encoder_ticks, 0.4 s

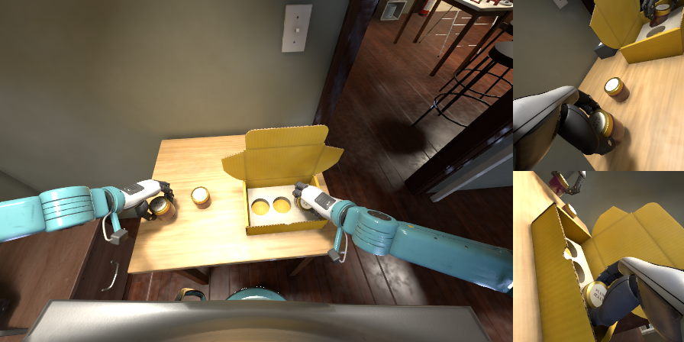R joints 30 55 -69 127 -8 -43 45, 402 -143 835, 38 2 -92, 68 67 30, 49, tips 15 15 124, 21 79 125, 4 80 125. L joints 54 80 -86 130 25 -37 53, 372 278 854, 3 -2 -100, -91 42 -3, 48, tips 15 -15 124, 22 -78 125, 4 -79 125. Torso joints 324. Base. Camera 135 1 1369, 58 1 -81, 1 -100 0
2384,2678,1261,3490,1957,1558,2565,49,15,15,124,21,79,125,4,80,125,2664,2960,1064,3528,2333,1628,2654,48,15,-15,124,22,-78,125,4,-79,125,324,0,0,2048

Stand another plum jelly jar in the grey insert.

2459,2681,1240,3497,2106,1522,2516,33,16,30,122,21,68,124,4,73,124,2664,2961,1065,3530,2334,1627,2654,34,17,-31,122,21,-67,124,4,-72,124,324,0,0,2048
